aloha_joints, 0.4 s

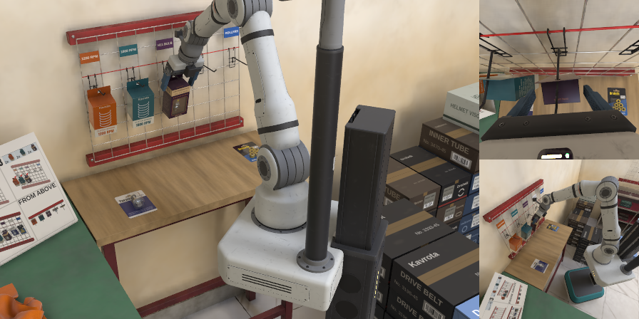R joints 39 21 100 16 32 160, 561 -363 315, 45 -17 -88, -49 -86 -8, 96. Torso joints 579. Camera -337 1201 1018, 35 -80 -48, -92 -39 -1
[0.681, 0.365, 1.748, 0.283, 0.563, 2.798, 0.87, 0.579]

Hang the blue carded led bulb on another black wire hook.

[0.684, 0.256, 1.818, 0.312, 0.595, 2.778, 0.62, 0.579]
